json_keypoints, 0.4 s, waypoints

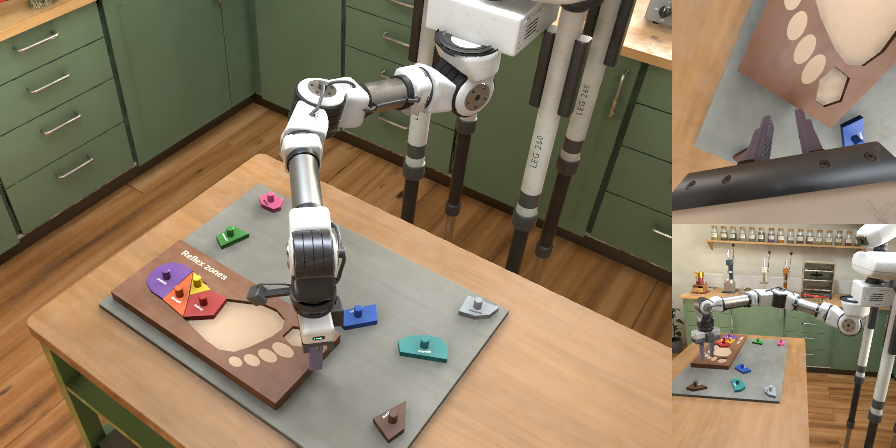R 866 107 83, 1 0 -100, -69 -73 -1, 31. Base. Camera 1407 552 1000, -59 -44 -67, -60 80 1
{"arm": {"points": [864.7, 106.4, 203.1, 883.3, 124.9, 83.3, 848.6, 88.2, 83.0]}, "base": [0.0, 0.0, 0.000]}

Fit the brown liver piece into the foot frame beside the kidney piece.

{"arm": {"points": [858.2, 257.5, 190.3, 876.6, 276.7, 70.6, 841.9, 240.0, 70.0]}, "base": [-0.2, -0.2, 0.000]}
